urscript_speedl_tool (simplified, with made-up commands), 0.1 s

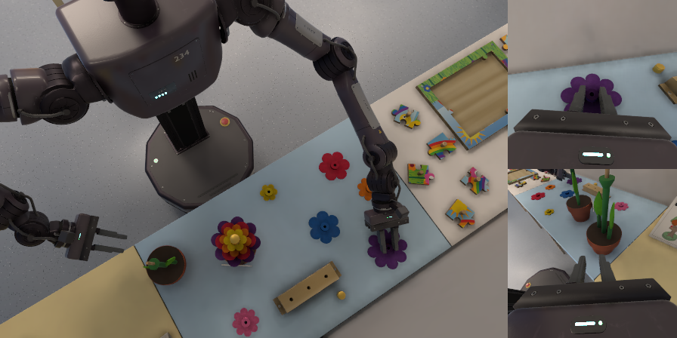R -350 1006 79, 81 58 -12, -15 0 -99, 24. L 400 1107 77, 19 52 -83, -97 0 -23, 26. Base. Camera 1127, 0 96 27, 100 0 0

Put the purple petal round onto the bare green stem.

right: speedl(in_tool([0.000, 0.000, 0.000, 0.00, 0.00, 0.00]), a=5)
right: rq_move(198)
left: speedl(in_tool([0.003, -0.001, 0.002, 0.00, 0.00, 0.00]), a=5)
left: rq_move(255)
set_base([0.000, 0.000, 0.00])
